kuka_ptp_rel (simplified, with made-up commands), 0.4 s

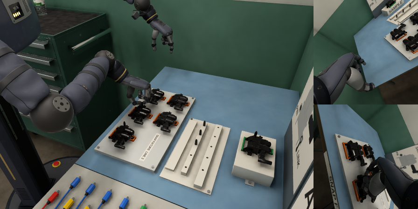R joints 41 17 -81 100 -1 -88 61, 480 -14 24, 14 -28 -95, 97 23 7, 0, tips 17 36 106, 19 55 108, 7 46 62, -10 43 55, -22 42 51. L joints 86 63 -110 98 70 -31 22, 567 298 121, 1 0 -100, -91 42 -1, 45, tips 15 -6 124, 15 -87 125, 6 -44 74, -10 -40 66, -22 -39 60. Torso joints 769. Base. Camera 533 -741 552, 0 81 -59, 100 -1 -2

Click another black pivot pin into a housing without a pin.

R: PTP_REL {A1 -0.04, A2 0.01, A3 -0.01, A4 -0.04, A5 -0.02, A6 0.05, A7 0.00}
R: GRIP(8.4)
R: SET_thumb({thumb_x 0.9, thumb_y -3.9, thumb_z 0.4})
R: SET_index({index_x -1.0, index_y 9.0, index_z 0.0})
R: SET_middle({middle_x 0.0, middle_y -1.0, middle_z 5.9})
R: SET_ring({ring_x 0.1, ring_y -1.1, ring_z 3.3})
R: SET_little({little_x -0.5, little_y -1.0, little_z 2.7})
L: PTP_REL {A1 -0.04, A2 -0.07, A3 -0.02, A4 -0.13, A5 0.08, A6 0.06, A7 -0.08}
L: GRIP(44.5)
